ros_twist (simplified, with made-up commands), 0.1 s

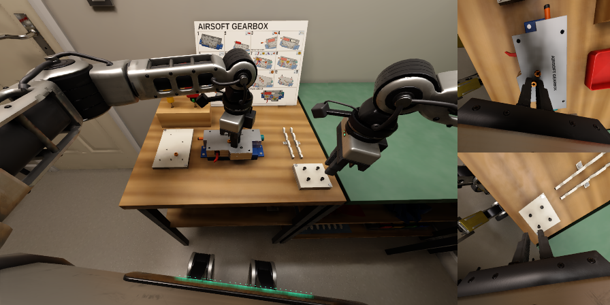R 360 -220 102, 0 0 -100, 96 -27 0, 18. L 438 22 78, 0 0 -100, 96 -27 0, 11. Base. Head 6 52. Camera 115 8 438, 61 6 -79, 11 -99 0

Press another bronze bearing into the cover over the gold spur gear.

right_twist: {linear: {x: 0.000, y: 0.000, z: 0.000}, angular: {x: 0.00, y: 0.00, z: 0.00}}
right_gripper: {position: 0.018}
left_twist: {linear: {x: 0.000, y: -0.002, z: -0.020}, angular: {x: 0.00, y: 0.00, z: 0.00}}
left_gripper: {position: 0.000}
cmd_vel: {linear: {x: 0.000, y: 0.000}, angular: {z: 0.00}}
head: {pan: 0.00, tilt: 0.00}
